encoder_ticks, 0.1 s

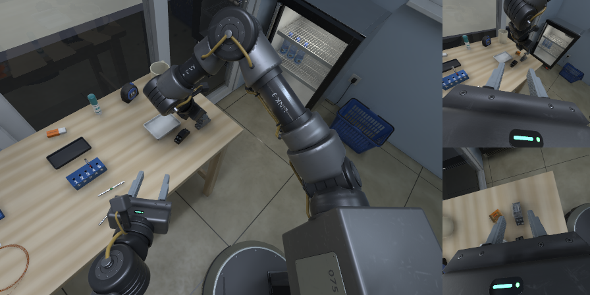R joints -50 137 7 100 -72 17 79, 357 -624 97, -42 -41 -81, -70 71 0, 46. L joints 73 -9 -52 82 -58 -4 -112, 470 -277 276, -10 -94 -34, -99 11 0, 48. Torso joints 653. Camera 396 -64 790, -14 -51 -85, -99 3 15
1476,3606,2126,3183,1230,2236,2945,46,2877,1943,1459,2976,1384,1998,775,48,653

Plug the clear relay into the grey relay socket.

1597,3585,2114,3200,1211,2279,2896,46,2877,1942,1459,2976,1384,1997,775,48,653
